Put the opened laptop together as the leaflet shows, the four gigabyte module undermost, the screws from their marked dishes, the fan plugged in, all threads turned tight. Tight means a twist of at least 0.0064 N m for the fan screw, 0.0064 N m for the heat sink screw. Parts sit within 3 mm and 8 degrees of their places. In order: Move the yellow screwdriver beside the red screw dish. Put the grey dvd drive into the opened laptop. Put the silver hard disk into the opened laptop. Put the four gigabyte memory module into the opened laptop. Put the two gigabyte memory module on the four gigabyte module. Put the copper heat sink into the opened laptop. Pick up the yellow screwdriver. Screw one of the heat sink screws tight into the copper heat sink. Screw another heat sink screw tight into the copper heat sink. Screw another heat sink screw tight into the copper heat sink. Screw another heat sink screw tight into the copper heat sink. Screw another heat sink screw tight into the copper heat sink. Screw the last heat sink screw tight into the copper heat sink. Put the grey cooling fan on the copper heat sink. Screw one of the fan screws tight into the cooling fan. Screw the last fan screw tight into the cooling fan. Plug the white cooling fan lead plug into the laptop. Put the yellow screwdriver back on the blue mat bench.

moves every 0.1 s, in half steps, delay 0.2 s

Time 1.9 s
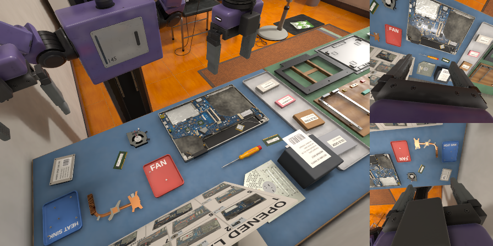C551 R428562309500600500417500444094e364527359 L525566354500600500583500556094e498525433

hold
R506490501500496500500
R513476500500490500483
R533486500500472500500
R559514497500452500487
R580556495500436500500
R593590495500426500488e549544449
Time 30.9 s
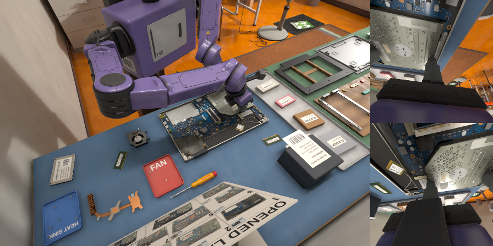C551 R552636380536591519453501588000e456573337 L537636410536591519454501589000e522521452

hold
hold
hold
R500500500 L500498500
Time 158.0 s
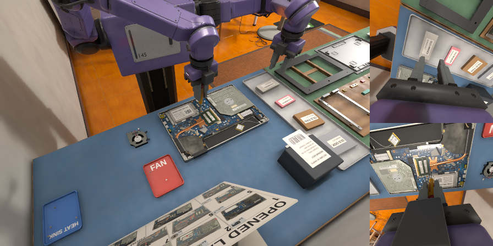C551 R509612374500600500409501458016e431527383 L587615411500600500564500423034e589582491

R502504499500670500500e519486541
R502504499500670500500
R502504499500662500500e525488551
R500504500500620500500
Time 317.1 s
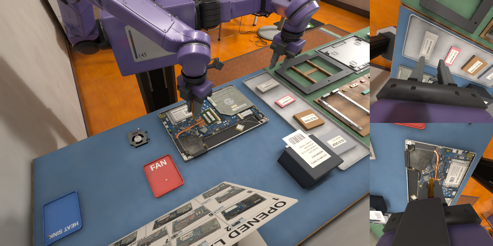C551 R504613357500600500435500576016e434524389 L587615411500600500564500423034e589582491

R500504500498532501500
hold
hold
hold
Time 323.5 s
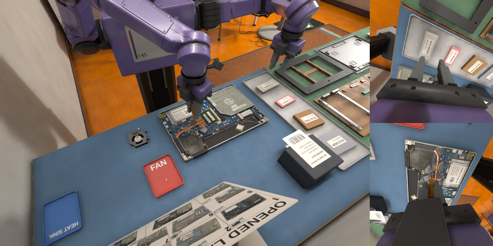C551 R504613357500600500435500576016e433525387 L587615411500600500564500423034e589582491

hold
hold
R500504500
hold
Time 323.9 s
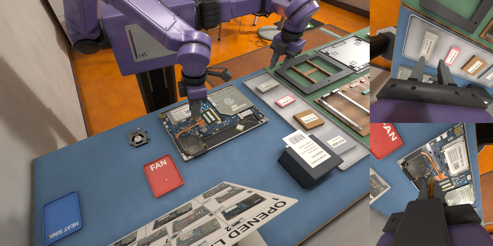C551 R504613357500600500481500598016e437523393 L587615411500600500564500423034e589582491

R500502500498492501500
R500494500500450500500
R498488501500400500500e469508461
R498486501500360500500e457514442
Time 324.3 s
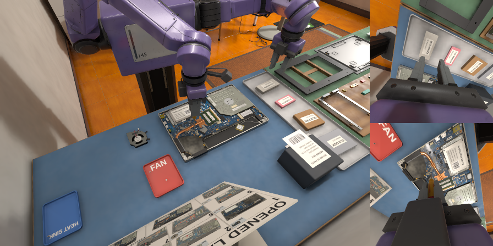C551 R504613357500600500482500598016e437523394 L587615411500600500564500423034e589582491

R498488501500340500500e454522432
R497494500500334500500e457530429
R498496501500332500500
R497500500500332500500e461542431
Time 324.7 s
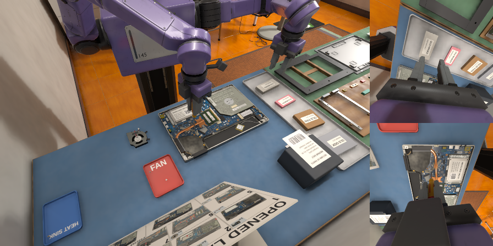C551 R503611357500600500430500571016e432524387 L587615411500600500564500423034e589582491

R497500500500332500500
R497500500500332500500e468554434
R498500497500332500500
R498500497500332500500e474562441
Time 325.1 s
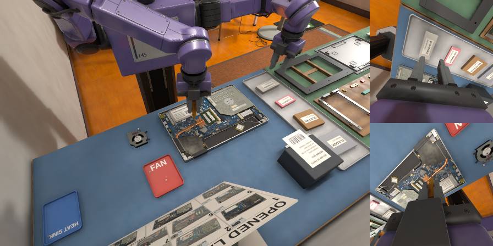C551 R503611357500600500400500490016e425530376 L587615411500600500564500423034e589582491

R498500497500332500500
R500500497500330500500e483566450
R500500497500330500500
R500500497500330500500e489570457
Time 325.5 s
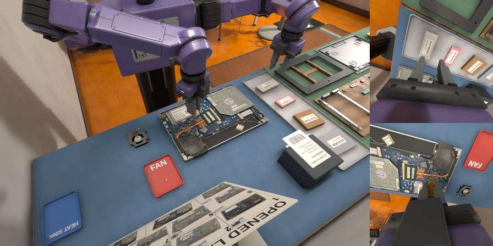C551 R503611357500600500445500416016e421539367 L587615411500600500564500423034e589582491

R500500497500332500500
R500500497500332500500e494572467
R500500497500332500500
R502500499500330500500e500572474
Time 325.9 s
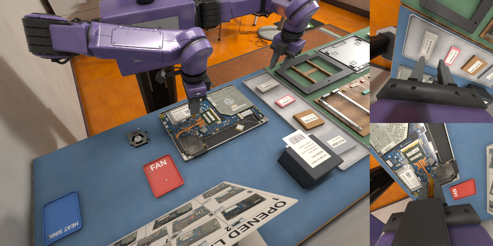C551 R503611357500600501532501405016e419549361 L587615411500600500564500423034e589582491

R502500499500330500500
R502500499500330500500e508574481
R502500499500332500500
R501500502500332500500
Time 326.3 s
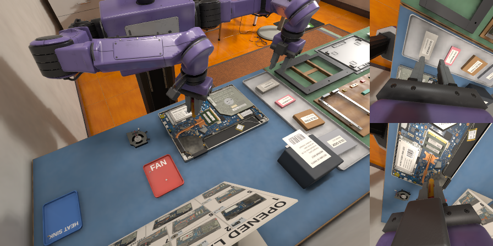C551 R503611356500600501594501465016e420560357 L587615411500600500564500423034e589582491

R501500502500332500500e514570492
R501500502500330500500
R501500502502330499500
R501504502502330499500e517576502
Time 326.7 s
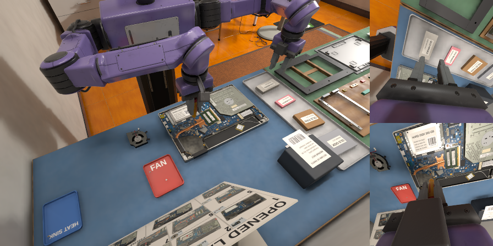C551 R503611356499600500586501551016e421570355 L587615411500600500564500423034e589582491

R501508502502340499500e514558502
R501514502500380500500e507542502
R500516500500438500500
R500510500500518500500
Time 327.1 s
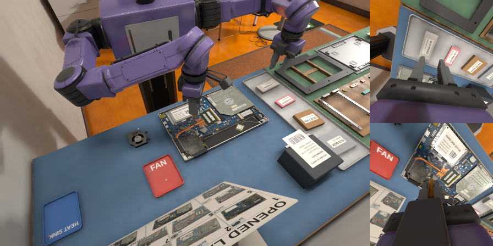C551 R504611357500600500514500599016e423581354 L587615411500600500564500423034e589582491

R499506498500588500500e485468497
R499504498500636500500
R499504498500658500500e486444498
R499504498500668500500
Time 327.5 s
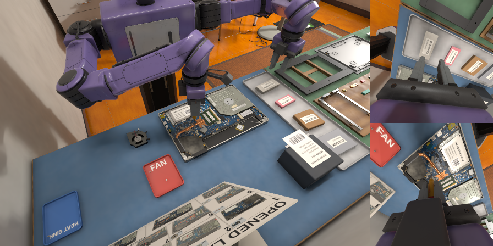C551 R504613357500600500502500600016e423581354 L587615411500600500564500423034e589583491

R499504498500670500500e485436504
R497504500500670500500
R497504500501670502500e491432512
R497504500501670502500
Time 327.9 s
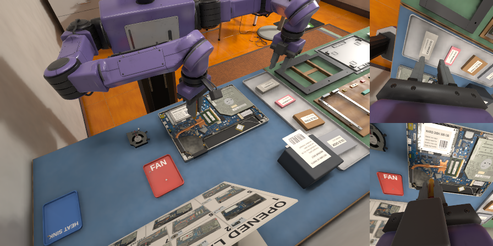C551 R504613356500600500576500565016e421571354 L587615411500600500564500423034e589582491

R497504500501670502500e495436517
R497504500501670502500
R498504501500670500500e500438523
R498504501500672500500
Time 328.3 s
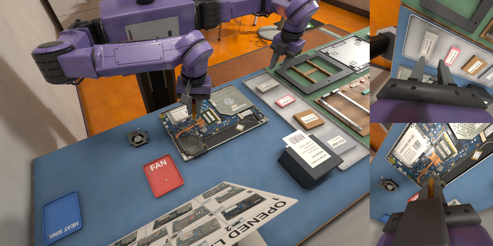C551 R503613356500600500598500481016e419560356 L587615411500600500564500423034e589582491

R498504501500672500500e505436529
R500504503500672500500
R500504503500670500500e511436537
R500504503500670500500
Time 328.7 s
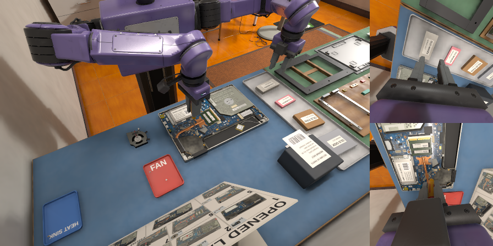C551 R503613357500600500546500411016e419550360 L587615411500600500564500423034e589582491

R501504502500670500500e519440546
R501504502500670500500
R501504502500670500500e526444553
R501504502500670500500
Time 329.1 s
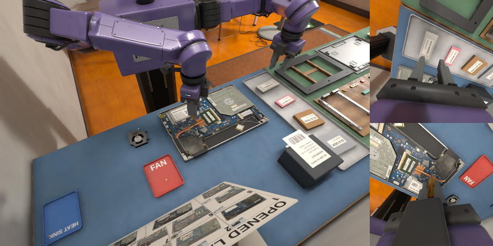C551 R503613357500600500460500408016e421540366 L587615411500600500564500423034e589582491

R502504499500670500500
R502504499500670500500e536454566
R502504499500670500500e537462563
R502504499500670500500e536470558
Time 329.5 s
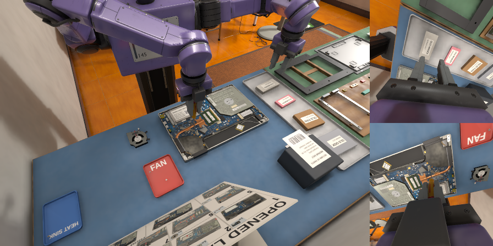C551 R503613357500600500403500474016e425531375 L587615411500600500564500423034e589582491

R502504499500670500500
R502504499500670500500e542476566
R502504499498662501500
R502504499498620501500
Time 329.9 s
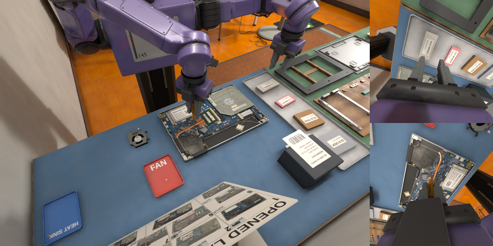C551 R503613357500600500420500560016e431526384 L587615411500600500564500423034e589582491

R500504500498572501500
hold
hold
hold
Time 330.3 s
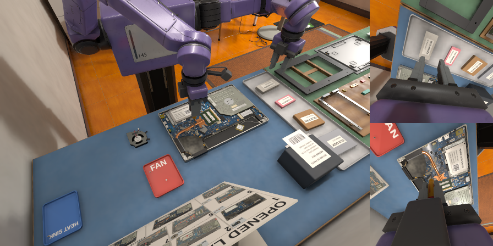C551 R504613357500600500478500598016e436523393 L587615411500600500564500423034e589582491

hold
hold
R500494500500450500500e483504475
R498486501500400500500
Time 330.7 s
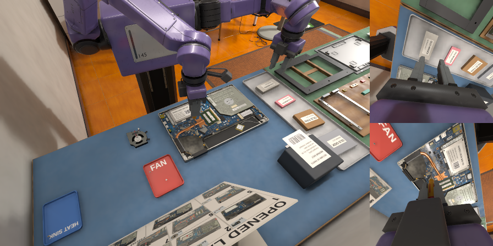C551 R504613357500600500483500599016e437523394 L587615411500600500564500423034e589582491

R498486501500356500500
R497488500500338500500e454522432
R498494501500332500500e456532428
R498498501500332500500
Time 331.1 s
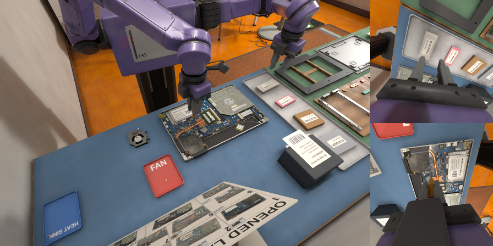C551 R504611357500600500439500579016e433524389 L587615411500600500564500423034e589582491

R499500498500332500500e463544430
R497500500500332500500
R497498500500332500500e468554434
R497498500500332500500
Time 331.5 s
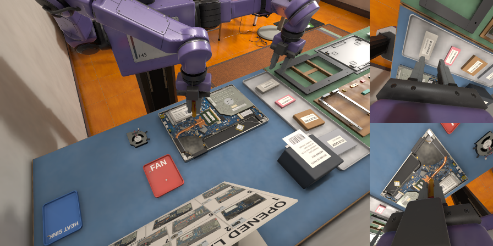C551 R503611357500600500400500502016e427529379 L587615411500600500564500423034e589582491

R498500497500332500500e474562441
R499500496500330500500
R499504496500330500500e483568450
R500508497500338500500
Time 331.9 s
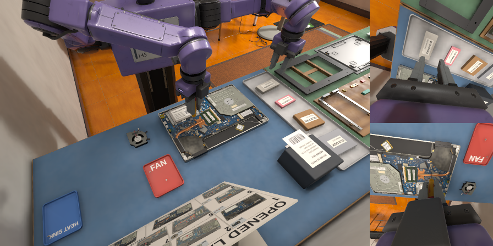C551 R503611357500600500436500423016e422537369 L587615411500600500564500423034e589582491

R499514498500382500500
R500516500500438500500
R498514501500516500500e502502499
R498508501498578501500e504476515
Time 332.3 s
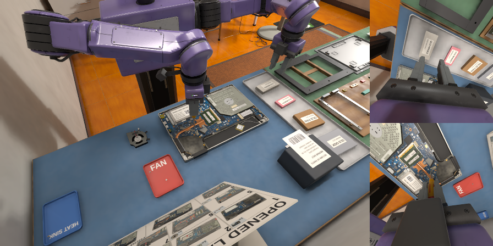C551 R503612357500600501509501400016e420546362 L587615411500600500564500423034e589582491

R500506503500622500500e508458527
R501506502500644500500
R501506502500654500500e518444542
R501506502500656500500
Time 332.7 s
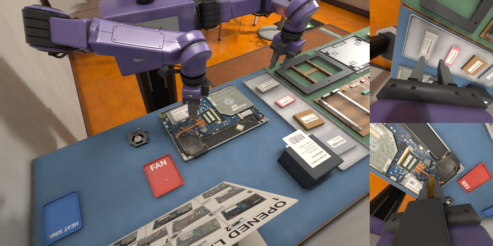C551 R503613357501600500475500403016e420545363 L587615411500600500564500423034e589582491

R501506502500658500500
R502506499500658500500e526450553
R502506499500658500500
R502506499500658500500
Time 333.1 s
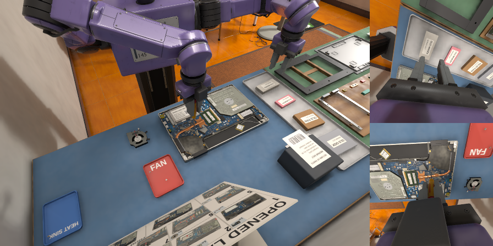C551 R503613357500600500413500451016e423536370 L587615411500600500564500423034e589582491

R502506499500658500500e534460560
R502506499500658500500
R502506499500658500500
R502506499500650500500e537474560
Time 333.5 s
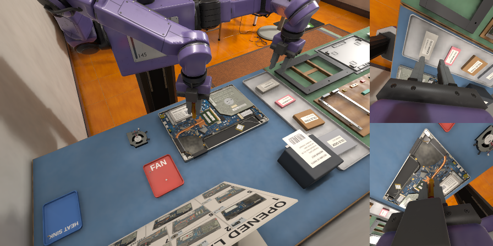C551 R503613357500600500405500530016e428529379 L587615411500600500564500423034e589582491

R502506499500612500500
R500506497500568500500
R499506498500532500500
hold
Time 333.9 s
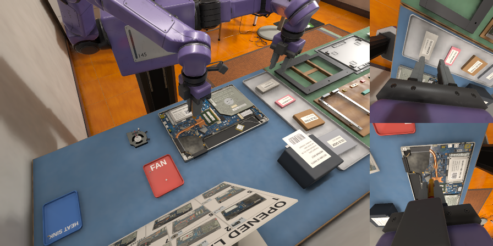C551 R504613357500600500447500585016e433525387 L587615411500600500564500423034e589582491

hold
hold
hold
hold
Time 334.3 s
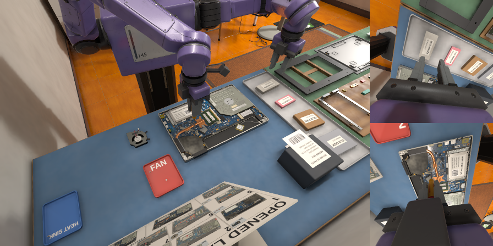C551 R504613357500600500454500589016e434524389 L587615411500600500564500423034e589582491

R493488495500498500500
R482472486498490501500
R453460463497472502500
R423456438495452504500
R389464414495432507500e401496456
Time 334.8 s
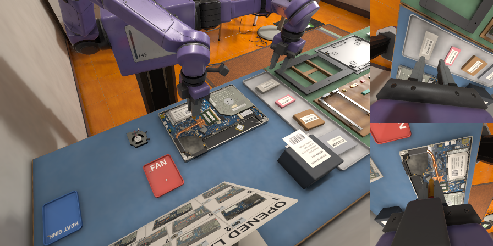C551 R503612356500600500453500588016e433524389 L587615411500600500564501423034e589582491

R367474396495416507500
R353482384495408509500
R348488381496404511500e374526444
R346492379494404512500e375536448
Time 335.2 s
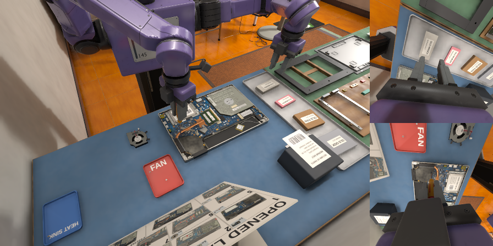C551 R489606346499600497429501570016e420522384 L587615411500600500564500423034e589582491

R345496380496402514500e379546453
R343500379496402514500e384554459
R345502378497402515500e393560465
R345504378498404517500e402564470
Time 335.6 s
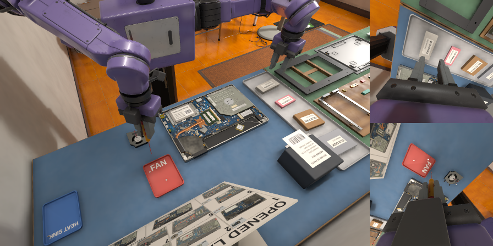C551 R466604327496600493404498526016e401527376 L587615411500600500564500423034e589582491

R345504378498404517500e412568472
R345508378498404520500e423568477
R345510378498404520500e434570478
R346514379499408521500
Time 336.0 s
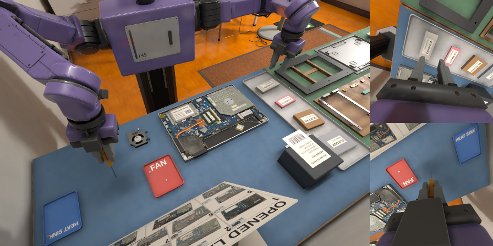C551 R443604309494599489404491475016e385536370 L587615411500600500564500423034e589582491

R353518384500412520500
R370522396499422518500
R391526413500436516500
R425528437499454511500
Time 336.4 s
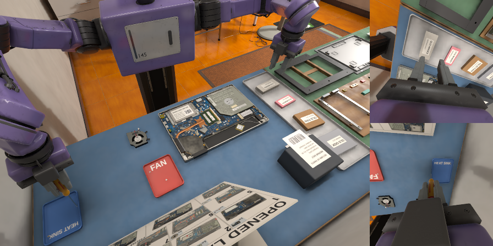C551 R420606290491598485428483432016e376547367 L587615411500600500564500423034e589582491

R453530460
R478522479498486504500
R491512489
hold
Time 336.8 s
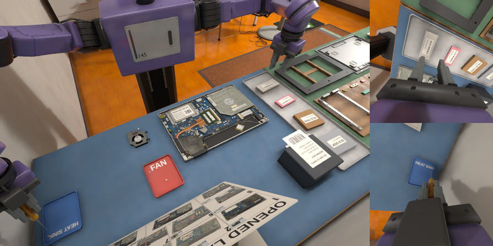C551 R405611279489598482452479415016e375553364 L587615411500600500564500423034e589582491

hold
hold
R500508500
R499516498e496514495
R499522496
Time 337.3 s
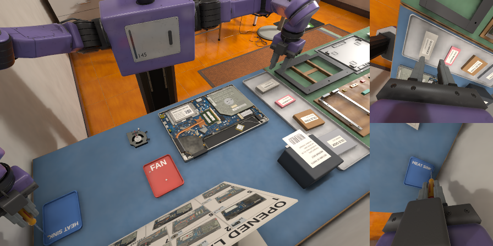C551 R404612278488598481455478414016e375554364 L587615411500600500564500423034e589582491

R499520496
R499514496
R502504499
R505484506500494500500
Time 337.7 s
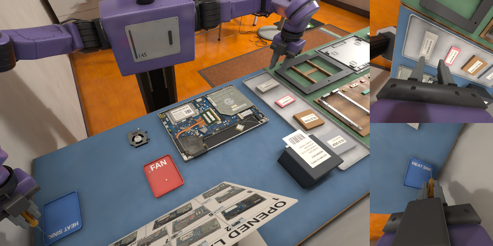C551 R404615277488598481454478414016e374556363 L587615411500600500564500423034e589582491

R513466513503486500500
R529456531507462505500
R551456549510434510500
R572462568515404516500
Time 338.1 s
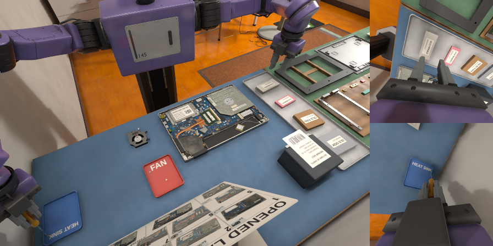C551 R405614278489598481456478413016e374555364 L587615411500600500564500423034e589582491

R588468583519380518500e490490510
R599474593520366520500e492496506
R602478598522360518500e497500502
R605484601519356518500e503500498
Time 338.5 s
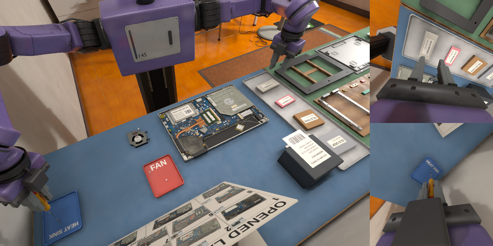C551 R414608286490598483497483402016e373552366 L587615411500600500564500423034e589582491

R605486601520354515500e511500494
R608488601520354515500e515504490
R608490601518354514500
R609492603517354512500
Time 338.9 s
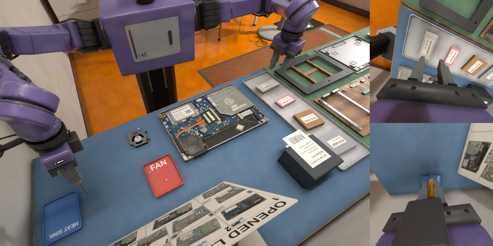C551 R430605301492599486567495426016e373552366 L587615411500600500564500423034e589582491

R606496602516354510500
R606496602516354510500e541512478
R607498604515354509500
R606500602513352507500
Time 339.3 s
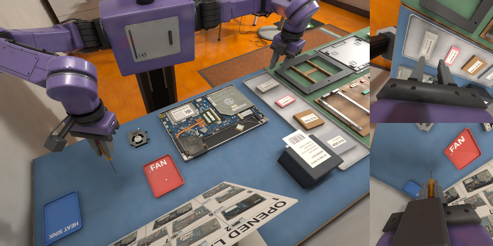C551 R446603317494599490600506494016e377552364 L587615411500600500564500423034e589582491

R607502604514352504500
R606504602514352504500e569528471
R606506602512354503500e576534471
R603508602511356501500e582542471
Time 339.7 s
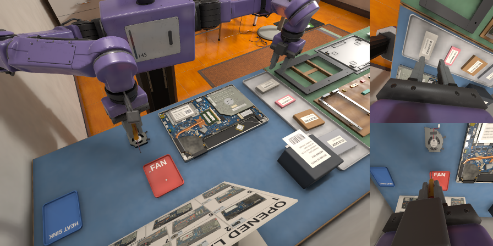C551 R463603332496600493574508566016e385554360 L587615411500600500564500423034e589582491

R601512599510360500500e585544476
R592516591509372498500e584548480
R577520579506388498500
R561524561506414498500
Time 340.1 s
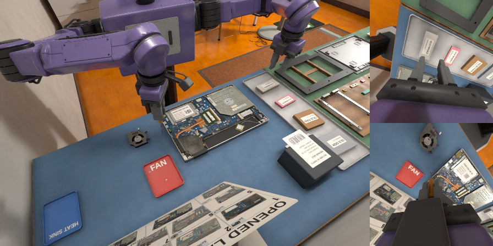C551 R479604348498600497507503600016e397560355 L587615411500600500564500423034e589582491

R542528543503438498500
R525530526502464499500
R513528513502482499500
R505520506
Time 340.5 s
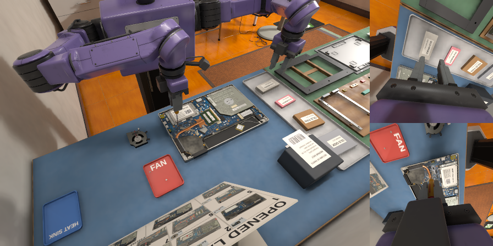C551 R490607358499600499456500590016e407566353 L587615411500600500564500423034e589582491

hold
hold
hold
hold
